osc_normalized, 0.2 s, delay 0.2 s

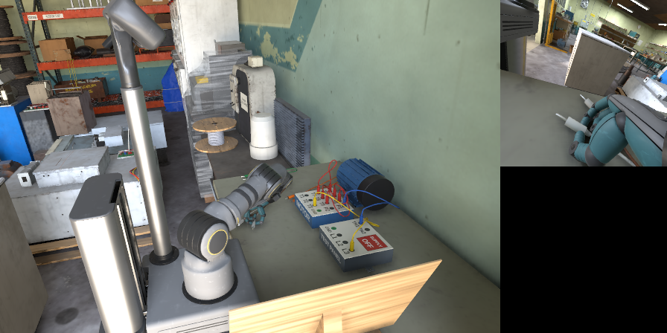R 269 384 -4, -16 -34 -93, -90 43 0, 2, tips 15 27 89, 17 47 91, 5 36 60. Base. Camera 35 -741 764, 19 89 -41, 97 -23 -6

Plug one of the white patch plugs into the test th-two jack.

[0.000, 0.000, 0.000, 0.000, 0.000, 0.000, 1.00, 0.000, 0.000, 0.000, 0.000, 0.000, 0.000, 0.000, 0.000, -0.011, 0.000, 0.000, 0.000]
